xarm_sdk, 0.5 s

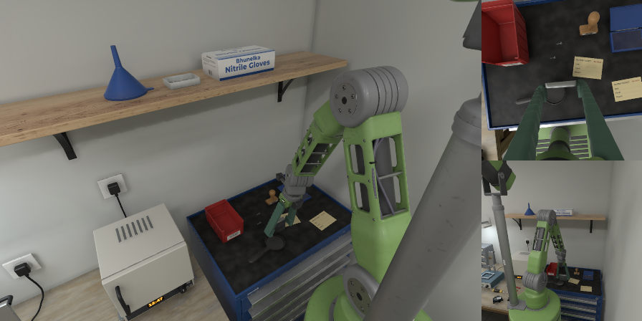R 512 -83 79, 24 0 -97, 2 -100 0, 87. Camera -42 421 902, 72 -42 -55, -53 -85 -3
arm.set_servo_cartesian([511.8, -82.9, 79.1, 179.8, -13.7, 1.1])
arm.set_gripper_position(527)

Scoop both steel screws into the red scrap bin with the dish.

arm.set_servo_cartesian([513.2, -80.4, 79.2, 179.7, -13.7, -0.2])
arm.set_gripper_position(427)
